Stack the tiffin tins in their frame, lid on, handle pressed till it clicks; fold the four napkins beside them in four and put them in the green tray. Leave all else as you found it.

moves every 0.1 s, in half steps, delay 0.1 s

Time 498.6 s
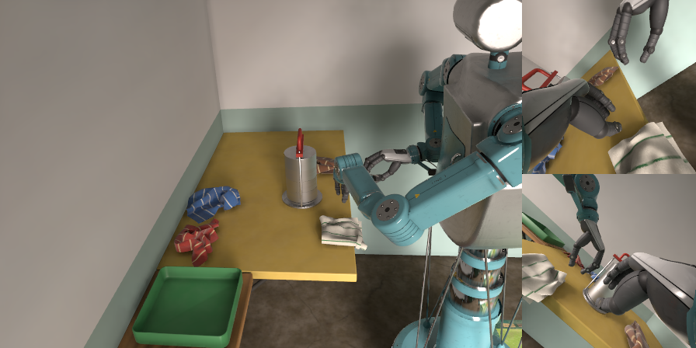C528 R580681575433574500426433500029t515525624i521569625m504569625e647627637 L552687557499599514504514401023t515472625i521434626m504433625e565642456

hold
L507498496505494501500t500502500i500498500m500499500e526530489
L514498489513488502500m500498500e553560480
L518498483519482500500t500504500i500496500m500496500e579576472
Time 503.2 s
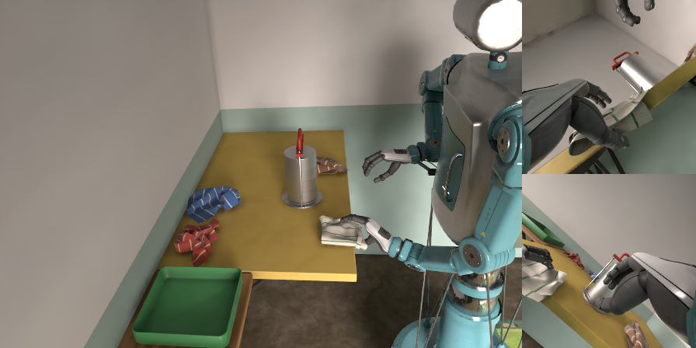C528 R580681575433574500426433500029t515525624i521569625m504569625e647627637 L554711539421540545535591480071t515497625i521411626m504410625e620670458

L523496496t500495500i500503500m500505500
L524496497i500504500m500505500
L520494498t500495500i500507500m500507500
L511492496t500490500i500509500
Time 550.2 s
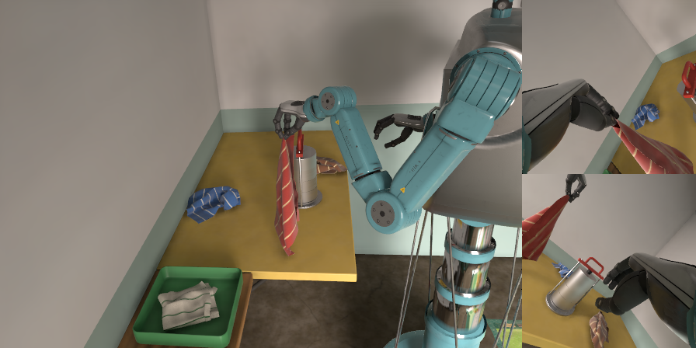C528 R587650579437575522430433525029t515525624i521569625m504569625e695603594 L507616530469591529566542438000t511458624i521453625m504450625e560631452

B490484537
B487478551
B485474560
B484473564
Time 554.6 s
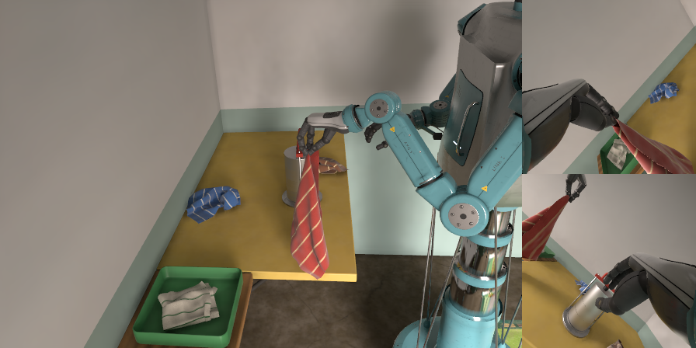C528 R580650575433574500426433500029t515525624i521569625m504569625e676603626 L520616503461591517583542464000t512457624i521453625m504450625e597631447

hold
hold
hold
hold
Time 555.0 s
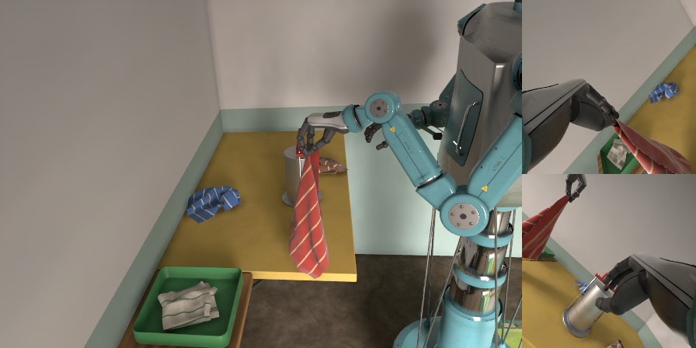C528 R580650575433574500426433500029t515525624i521569625m504569625e676603626 L520616503461591517583542464000t512457624i521453625m504450625e597631447

hold
hold
hold
hold
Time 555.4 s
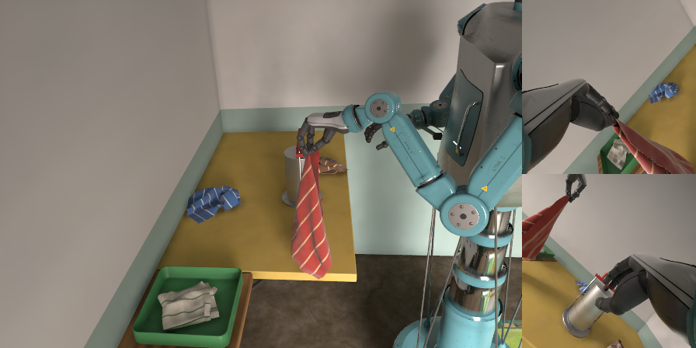C528 R580650575433574500426433500029t515525624i521569625m504569625e676603626 L520616503461591517583542464000t512457624i521453625m504450625e597631447

hold
hold
hold
hold
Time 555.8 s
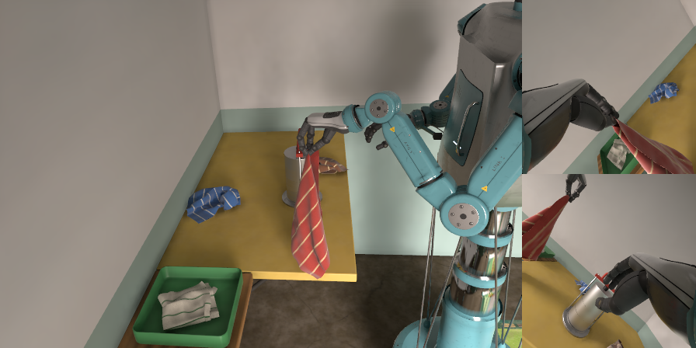C528 R580650575433574500426433500029t515525624i521569625m504569625e676603626 L520616503461591517583542464000t512457624i521453625m504450625e597631447

hold
hold
hold
hold
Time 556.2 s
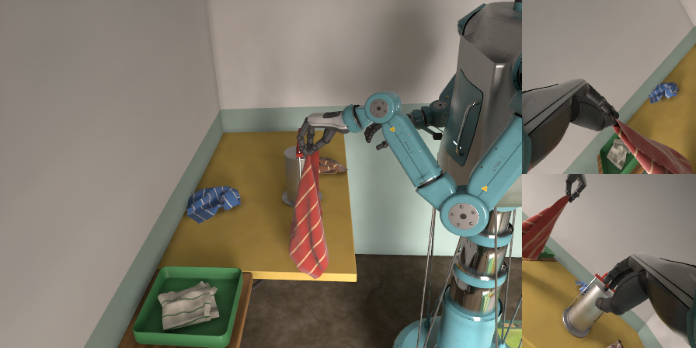C528 R580650575433574500426433500029t515525624i521569625m504569625e676603626 L520616503461591517583542464000t512457624i521453625m504450625e597631447

hold
hold
hold
hold
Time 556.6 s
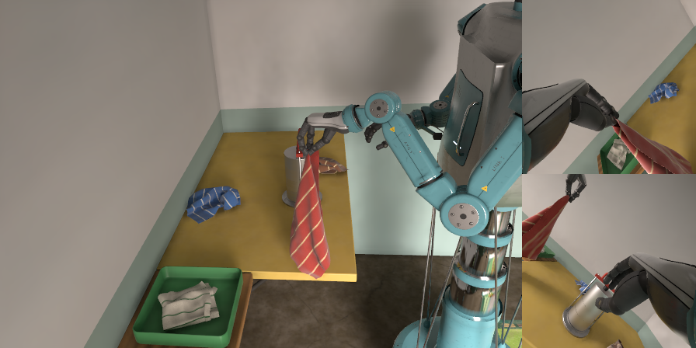C528 R580650575433574500426433500029t515525624i521569625m504569625e676603626 L520616503461591517583542464000t512457624i521453625m504450625e597631447

hold
hold
hold
hold
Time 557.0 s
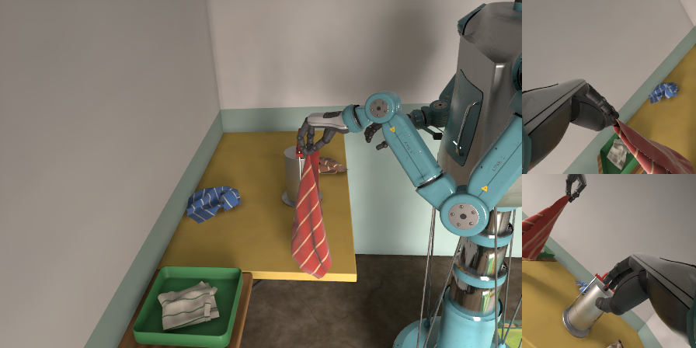C528 R580650575433574500426433500029t515525624i521569625m504569625e676603626 L520616503461591517583542464000t512457624i521453625m504450625e597631447

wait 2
L499498503500494500500e497498502
L500494504500488500500e491496505
L500490507500482500500e483492507
L501490509500480500500e479490508
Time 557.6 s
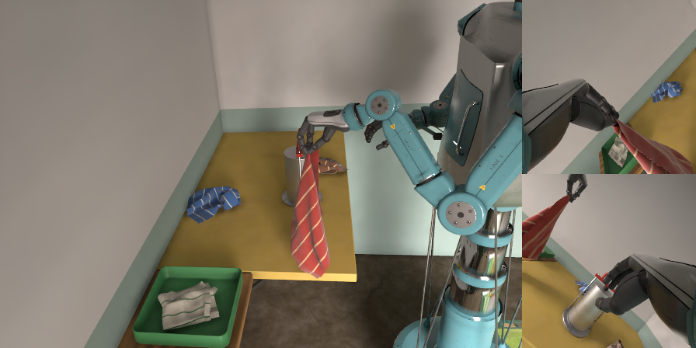C528 R580650575433574500426433500029t515525624i521569625m504569625e676603626 L520615503460591514585542469000t512457624i521453625m504450625e596631448

L499492510500478500500e476486507
L499494510500476500500e475484508
L499494510500476500500e474484511
L499494510500478500500e472482512
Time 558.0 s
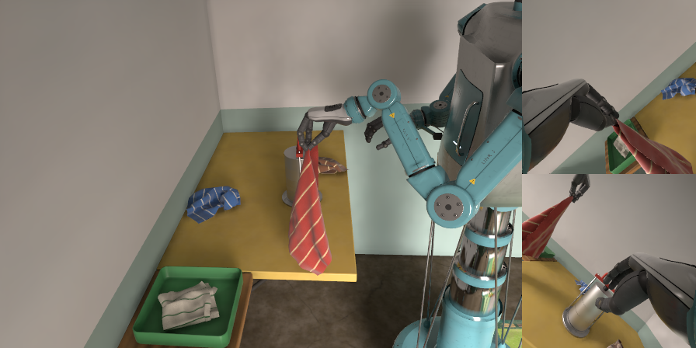C528 R580650575433574500426433500029t515525624i521569625m504569625e676603626 L520614505458591507589543484000t512457624i521453625m504450625e591628449

L499496510499478498500e473482514
L499496510499478498500e481486523
L500498512500478500500e492492533
L500498512500478500500
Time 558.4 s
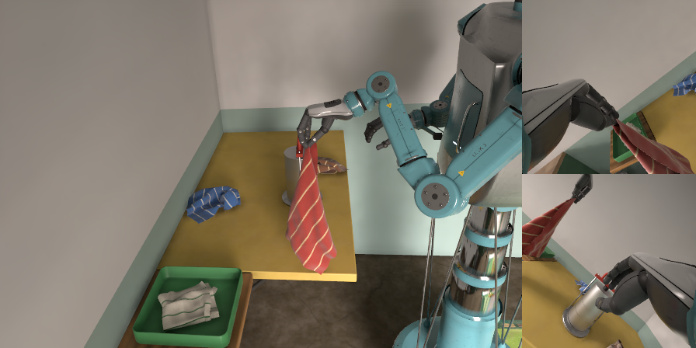C528 R580650575433574500426433500029t515525624i521569625m504569625e676603626 L520613507458591500591542498000t512457624i521453625m504450625e586625453

L500498512500478500500
L500500512500478500500
L500502512499476503500e487486526
L499502510499476503500e479478515
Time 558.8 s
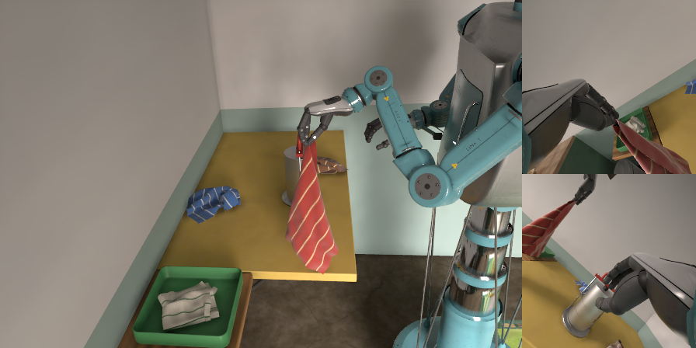C528 R580650575433574500426433500029t515525624i521569625m504569625e676603626 L520613509458591494590542514000t512457624i521453625m504451625e585623461

L499504510499478503500e476476514
L499506510498478501500e477476516
L498506513498478501500e478476518
L498506513499478503500e482476520
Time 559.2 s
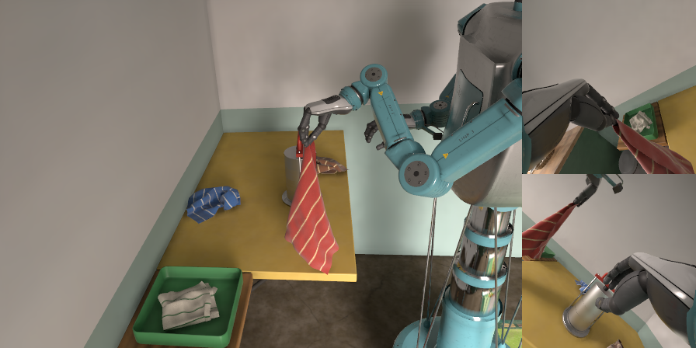C528 R580650575433574500426433500029t515525624i521569625m504569625e676603626 L520614511458590485585544528000t512457624i521453625m504451625e581619464

L500514512501480502500e491484524
L501520513500482500500
L502526511500488500500e503496517
L501528506500494500500e498498501
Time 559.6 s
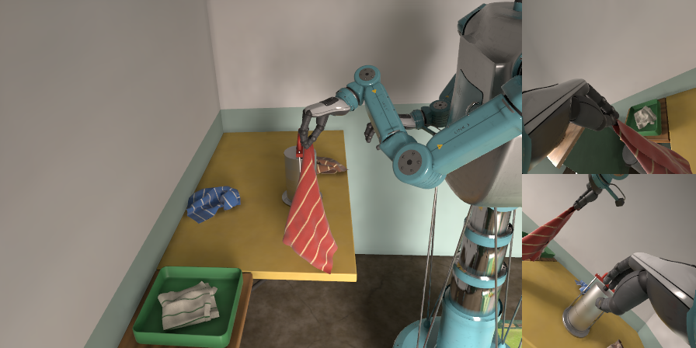C528 R580650575433574500426433500029t515525624i521569625m504569625e676603626 L520617514460589479580545540000t512457624i521453625m504451625e579615469

L499530503500496500500e496500493
L499530503e496498493
L499526503e496498493
L501518502e496498493
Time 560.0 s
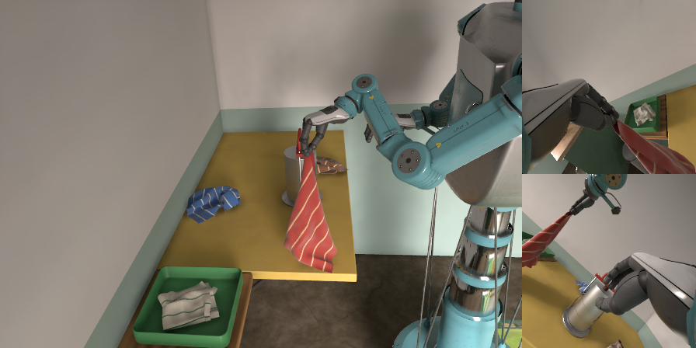C528 R580650575433574500426433500029t515525624i521569625m504569625e676603626 L520623515460589478579546542000t512457624i521453625m504451625e578615469

L500510500
L500502500
hold
hold
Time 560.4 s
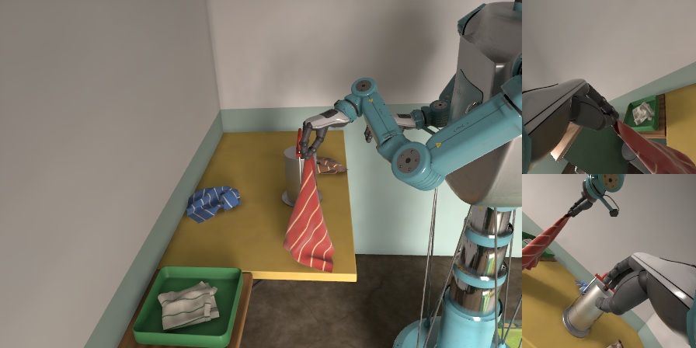C528 R580650575433574500426433500029t515525624i521569625m504569625e676603626 L520625515460589478579545542000t512457624i521453625m504451625e578615468

hold
hold
hold
hold
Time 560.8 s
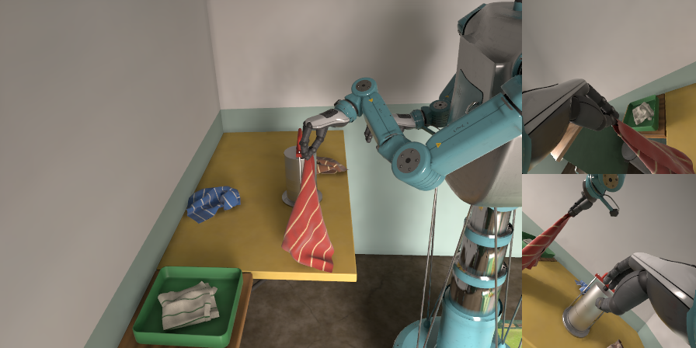C528 R580650575433574500426433500029t515525624i521569625m504569625e676603626 L520625515460589478579545542000t512457624i521453625m504451625e578615468

hold
hold
hold
hold
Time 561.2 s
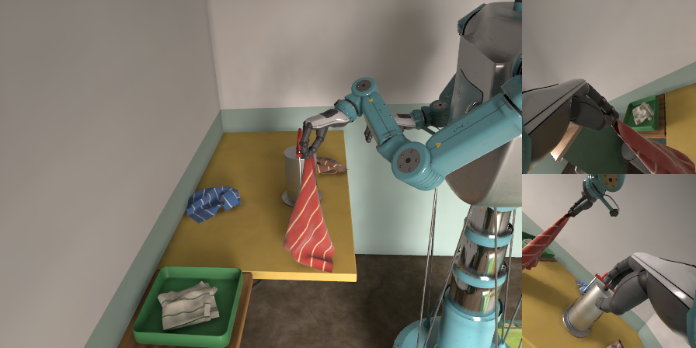C528 R580650575433574500426433500029t515525624i521569625m504569625e676603626 L520625515460589479579545542000t512457624i521453625m504451625e578615468

hold
hold
hold
hold
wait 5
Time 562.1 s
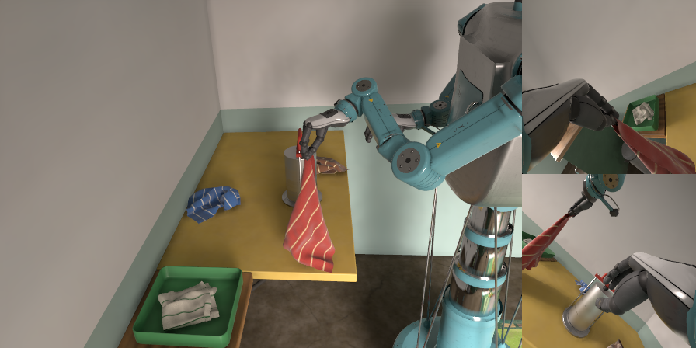C528 R580650575433574500426433500029t515525624i521569625m504569625e676603626 L520625515460589478579545542000t512457624i521453625m504451625e578615468

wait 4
R500504500499500498500
R501512497500500496500
R502522496499498491500
R503534494496498486500
R507546491496496481500
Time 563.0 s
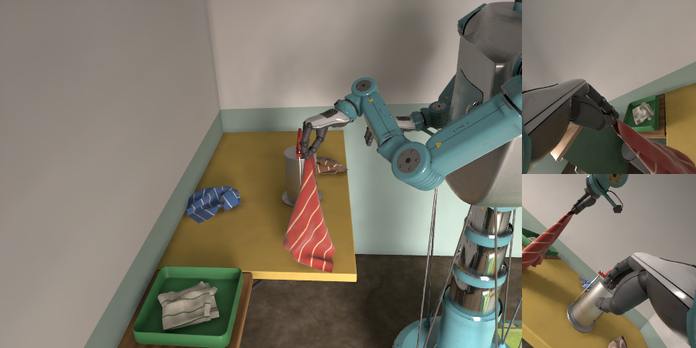C528 R580653575437578499422437500029t515525624i521569625m504569625e676604625 L520625515460589478579545542000t512457624i521453625m504451625e578615468

R508554486494496478500e500516488
R511560479493494476500e501520486
R513564474489492474500e497522483
R516566468485490471500e495524484
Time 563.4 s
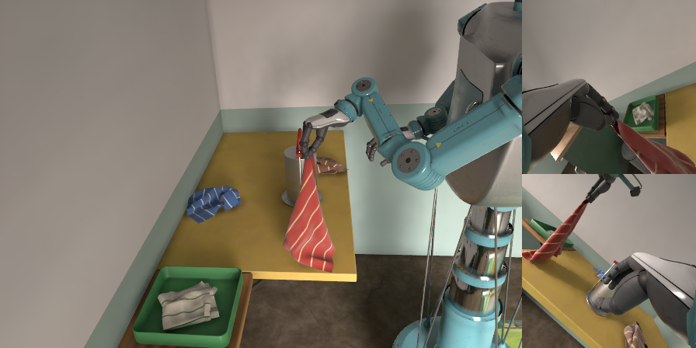C528 R583666571450587493413450499029t515525624i521569625m504569625e676607623 L520625515460589478579545542000t512457624i521453625m504451625e578615468

R518564459481490472500e492526482
R517562450477488472500e489528481
R515554442473486474500e487528478
R511546436468486477500e483530475
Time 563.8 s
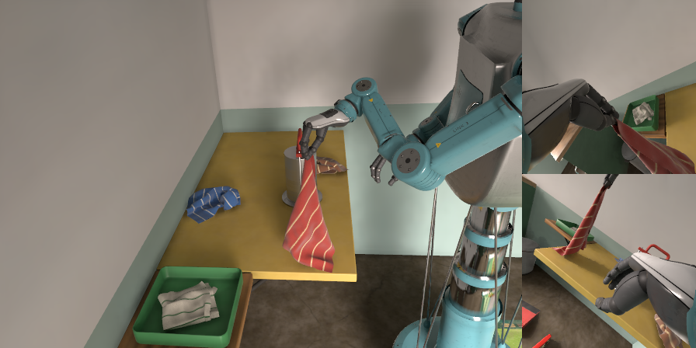C528 R587680561470592475405469498029t515525624i521569625m504569625e674613619 L520625515460589478579545542000t512457624i521453625m504451625e577615468

R505534430463488480500e480532474
R498522427459490485500e478532474
R488510425457492490500e476532470
R476496428456496496500e473532470
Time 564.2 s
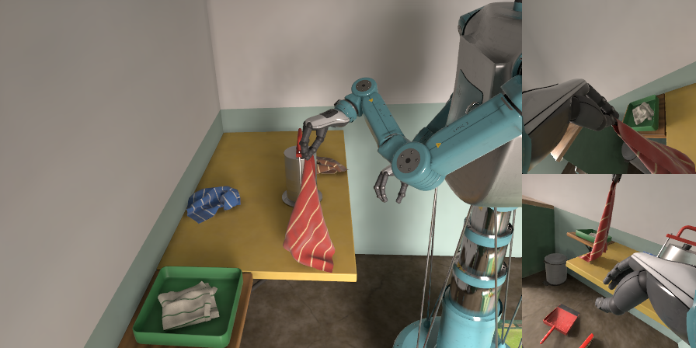C528 R588686544485584448402480497029t515525624i521569625m504569625e670620613 L520625515460589478579545542000t512457624i521453625m504451625e578615468

R466486434453502500500e470532469
R455478443453508502500
R445474454455514506500
R437472468458520508500e467526464
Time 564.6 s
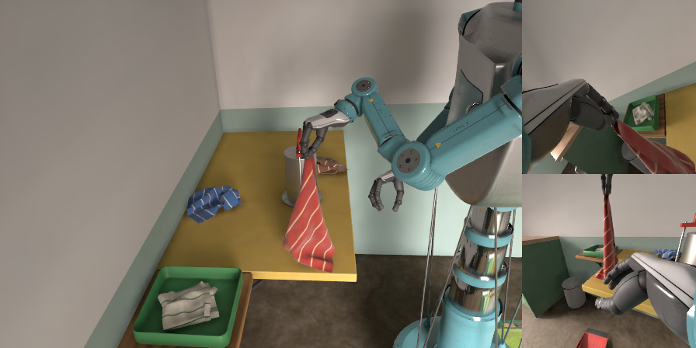C528 R579682530482562424402479506029t515525624i521569625m504569625e664627606 L520625515460589478579545542000t512457624i521453625m504451625e577615468

R432472480461526509500e462524467
R423476492465532507500e461522465
R420484503471536506500e461522462
R424492513476538503500e464518463
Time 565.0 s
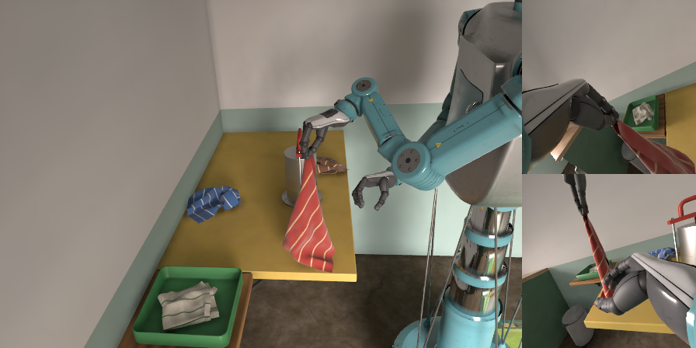C528 R563676526463538415407478531029t515524624i521569625m504569625e656632598 L520625515460589478579545542000t512457624i521453625m504451625e578615468

R431500520481540500500e465516465
R436508526485540497500e465512465
R442518527489538493500e468510465
R449522528492536491500e469508467
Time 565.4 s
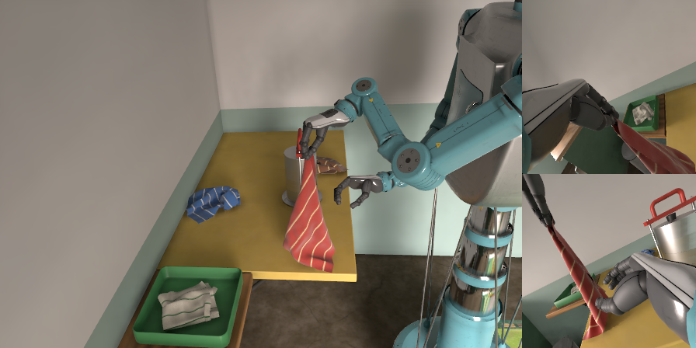C528 R548676531440527425420484559029t515524624i521569625m504569625e648636591 L520625515460589478579545542000t512457624i521453625m504451625e577615468

R458526527495534487500e471506471
R467528527496532486500e473506474
R474530522501528486500e475504478
R479530519501524486500e478502478
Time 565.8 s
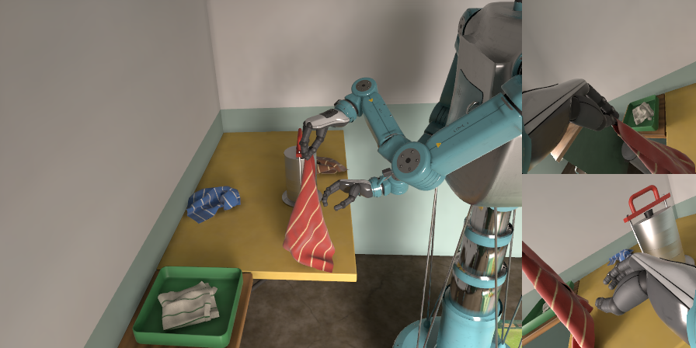C528 R539682538426531441436494577029t515524624i521569625m504569625e641637585 L520625515460589478579545542000t512457624i521453625m504451625e578615468

R486526515501520486500e482502481
R489522513502516487500e485500486
R493518509501512490500e488500488
R497512506500510493500e490500492
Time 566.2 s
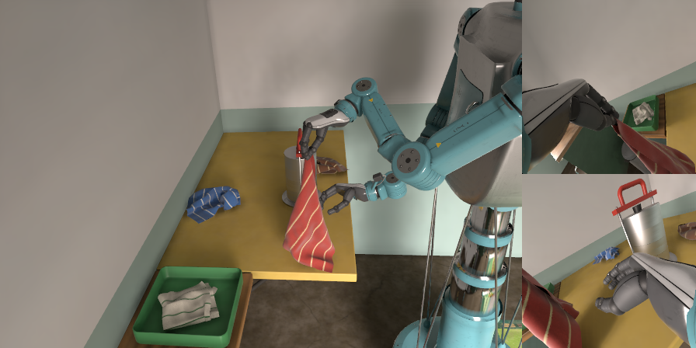C528 R536687541422538451447499585029t515524624i521569625m504569625e637637581 L520625515460589478579545542000t512457624i521453625m504451625e578615468

R498508504
R498502501501502497500
hold
hold
